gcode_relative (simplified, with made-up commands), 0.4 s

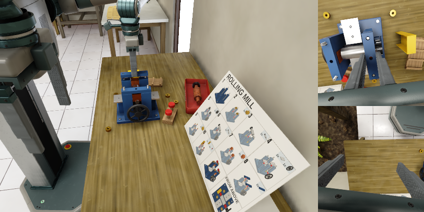R 368 -477 1139, 0 0 -100, 0 100 0, 128. L 472 5 984, 0 0 -100, -17 99 0, 24. Base. Camera 593 -789 1424, -1 79 -62, 100 2 0

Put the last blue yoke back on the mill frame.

T2 G91 G1 X-0.1 Y0.1 Z-9.9 A0.0 B0.0 C0.0 S13.9
